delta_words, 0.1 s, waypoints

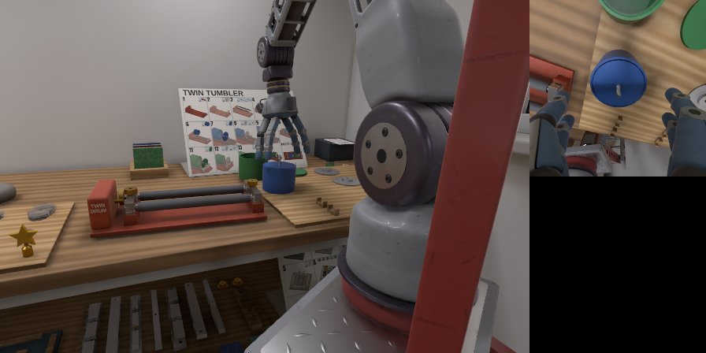R 55 172 818, 12 98 -15, 75 1 66, 125, tips 18 -71 148, 18 71 148, -18 71 148, -18 -71 148. Base. Camera 290, 1 28 96, 100 -3 0

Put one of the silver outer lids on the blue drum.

R right 1 up 2 tipaway 1 open 1t500499499i500503499m500503499r500497499 B500500500
